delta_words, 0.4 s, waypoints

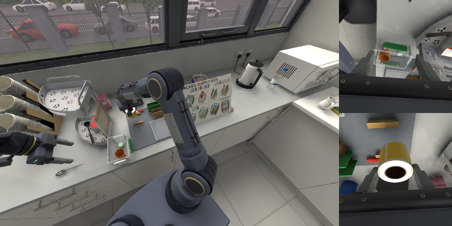R -268 573 529, -16 93 34, -90 0 -43, 66. L -449 501 204, 37 91 20, -48 0 88, 80. Base. Head -35 49. Camera 696, 0 75 66, 100 0 0

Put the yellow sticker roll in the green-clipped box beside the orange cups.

R right 11 up 31 near 80 cw 6 close 3 L right 0 B500500500
